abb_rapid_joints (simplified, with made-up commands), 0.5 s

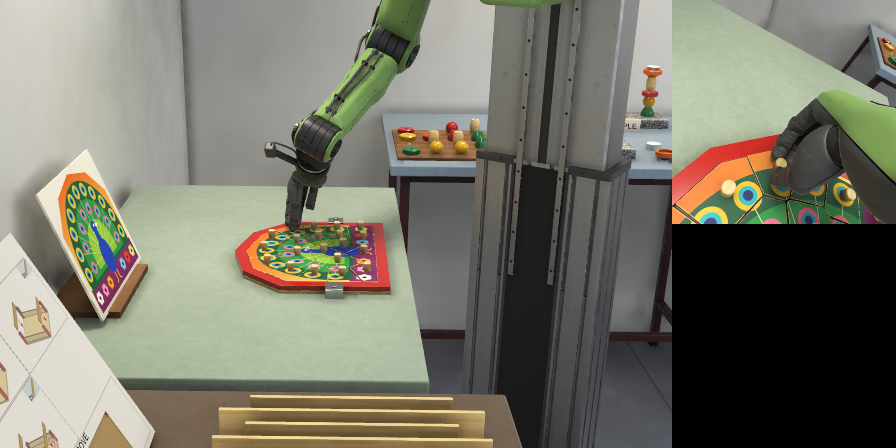R joints -30 27 98 -94 156, 143 -416 814, 13 -12 -98, -81 -59 -4, 8, tips 15 35 125, 23 59 126, 6 58 125, -11 42 58. Torso joints 876. Base. Camera 1449 603 1404, -77 -54 -34, -58 82 1
MoveAbsJ [-30.3,26.9,98.0,-93.6,155.9], v10, fine, tool0;
g_MoveTo 8.4;
Set_thumb [14.6,35.0,125.0];
Set_index [23.4,58.9,125.6];
Set_middle [6.0,58.0,125.3];
Set_ring [-10.5,42.4,57.8];
Set_torso [875.7];
Set_base [0.0,0.0,0.0];

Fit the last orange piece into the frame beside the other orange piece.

MoveAbsJ [-34.1,27.6,108.8,-99.3,156.9], v100, fine, tool0;
g_MoveTo 34.9;
Set_thumb [14.6,22.0,124.6];
Set_index [23.4,71.1,125.5];
Set_middle [6.0,71.0,125.3];
Set_ring [-10.5,40.2,64.7];
